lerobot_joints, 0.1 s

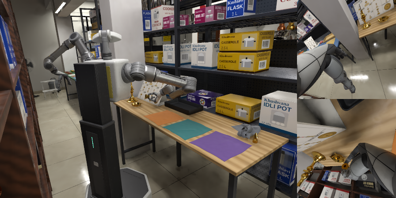R joints 52 53 -79 95 -45 38 -79, 530 -12 113, -5 100 7, -13 7 -99, 10, tips 16 32 134, 17 68 135, 7 49 68, -11 46 60. L joints 136 75 94 102 -105 -84 -147, 100 652 270, 0 0 -100, -100 0 0, 104, tips 9 10 133, 25 -112 135, 7 -113 135, -11 -113 131. Torso joints 730. Base. Camera -915 -985 597, 79 54 -28, 55 -83 -6
{"right_j1.pos": 52.0, "right_j2.pos": 53.3, "right_j3.pos": -78.7, "right_j4.pos": 94.8, "right_j5.pos": -44.6, "right_j6.pos": 38.2, "right_j7.pos": -79.2, "right_grip.pos": 10, "right_thumb_x.pos": 15.6, "right_thumb_y.pos": 32.1, "right_thumb_z.pos": 133.6, "right_index_x.pos": 16.9, "right_index_y.pos": 67.8, "right_index_z.pos": 135.4, "right_middle_x.pos": 7.3, "right_middle_y.pos": 48.7, "right_middle_z.pos": 67.6, "right_ring_x.pos": -10.9, "right_ring_y.pos": 46.2, "right_ring_z.pos": 60.1, "left_j1.pos": 135.9, "left_j2.pos": 75.3, "left_j3.pos": 93.8, "left_j4.pos": 101.8, "left_j5.pos": -104.7, "left_j6.pos": -84.1, "left_j7.pos": -147.2, "left_grip.pos": 100, "left_thumb_x.pos": 8.8, "left_thumb_y.pos": 9.9, "left_thumb_z.pos": 133.1, "left_index_x.pos": 24.9, "left_index_y.pos": -112.5, "left_index_z.pos": 134.8, "left_middle_x.pos": 6.5, "left_middle_y.pos": -112.5, "left_middle_z.pos": 135.3, "left_ring_x.pos": -11.3, "left_ring_y.pos": -113.2, "left_ring_z.pos": 131.3, "t1.pos": 729.6, "forward.pos": 0.0, "left.pos": 0.0, "turn_left.pos": 0.0}

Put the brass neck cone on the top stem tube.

{"right_j1.pos": 50.2, "right_j2.pos": 52.7, "right_j3.pos": -77.1, "right_j4.pos": 93.8, "right_j5.pos": -40.2, "right_j6.pos": 40.9, "right_j7.pos": -78.5, "right_grip.pos": 0, "right_thumb_x.pos": 13.5, "right_thumb_y.pos": 44.4, "right_thumb_z.pos": 130.2, "right_index_x.pos": 18.7, "right_index_y.pos": 54.8, "right_index_z.pos": 131.4, "right_middle_x.pos": 7.3, "right_middle_y.pos": 48.8, "right_middle_z.pos": 67.5, "right_ring_x.pos": -10.8, "right_ring_y.pos": 45.4, "right_ring_z.pos": 60.8, "left_j1.pos": 135.9, "left_j2.pos": 75.3, "left_j3.pos": 93.8, "left_j4.pos": 101.8, "left_j5.pos": -104.7, "left_j6.pos": -84.1, "left_j7.pos": -147.2, "left_grip.pos": 100, "left_thumb_x.pos": 8.8, "left_thumb_y.pos": 9.9, "left_thumb_z.pos": 133.1, "left_index_x.pos": 24.9, "left_index_y.pos": -112.5, "left_index_z.pos": 134.8, "left_middle_x.pos": 6.5, "left_middle_y.pos": -112.5, "left_middle_z.pos": 135.3, "left_ring_x.pos": -11.3, "left_ring_y.pos": -113.2, "left_ring_z.pos": 131.3, "t1.pos": 729.6, "forward.pos": 0.1, "left.pos": 0.0, "turn_left.pos": 0.0}
